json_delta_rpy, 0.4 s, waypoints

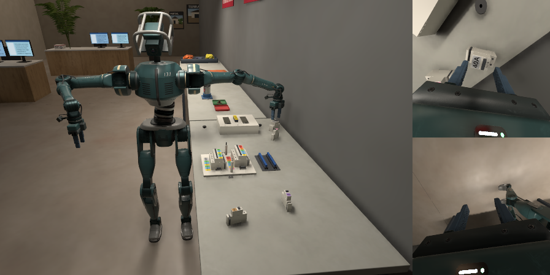R 330 -413 146, -1 -1 -100, -100 0 1, 58. L -81 800 100, 1 1 -100, -56 83 0, 58. Base. Camera 1630 165 752, -90 7 -42, 8 100 0

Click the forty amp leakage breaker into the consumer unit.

{"right": {"position": {"x": -0.1, "y": -0.2, "z": -0.1}}, "left": {"position": {"x": 1.6, "y": -2.1, "z": -28.8}, "rotation": {"roll": -0.3, "pitch": 0.9, "yaw": 0.0}}, "base": {"forward": 0.2, "left": 0.0, "turn_left": 0.0}}
